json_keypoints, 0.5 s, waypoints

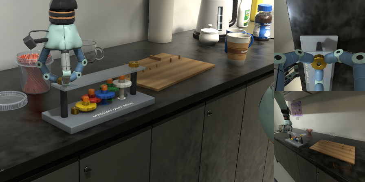R 329 522 108, 0 1 -100, 90 -44 0, 23, tips 0 -20 132, 17 9 132, -17 9 132. Base. Camera -505 1048 447, 69 -64 -34, -67 -74 3
{"arm": {"points": [328.8, 521.3, 228.0, 309.5, 531.4, 108.0, 348.6, 512.5, 108.0], "thumb": [0.0, -20.4, 131.7], "index": [17.2, 9.1, 131.6], "middle": [-17.0, 9.2, 131.7]}, "base": [0.0, 0.0, 0.000]}

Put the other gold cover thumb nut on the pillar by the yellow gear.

{"arm": {"points": [327.7, 521.1, 227.9, 327.6, 536.0, 108.0, 328.1, 507.4, 107.9], "thumb": [0.0, -3.7, 120.7], "index": [-4.9, -4.1, 113.4], "middle": [4.9, -4.1, 112.7]}, "base": [0.0, 0.1, 0.000]}
